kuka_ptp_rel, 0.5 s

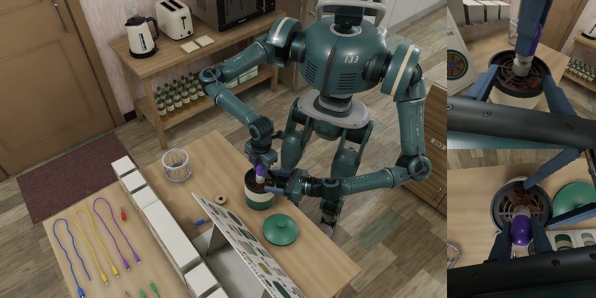R joints 80 29 -86 98 -99 91 -98, 455 -91 975, 0 0 -100, 24 97 0, 28. L joints 31 28 -53 91 -73 40 -71, 449 -46 938, 12 -96 -25, -99 -12 0, 71. Torso joints 459. Base. Camera 1155 267 1944, -55 -40 -73, -53 84 -6

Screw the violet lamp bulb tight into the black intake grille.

R: PTP_REL {A1 -2.63, A2 -0.08, A3 3.22, A4 0.10, A5 -1.97, A6 1.99, A7 60.21}
R: GRIP(26.2)
L: GRIP(70.8)
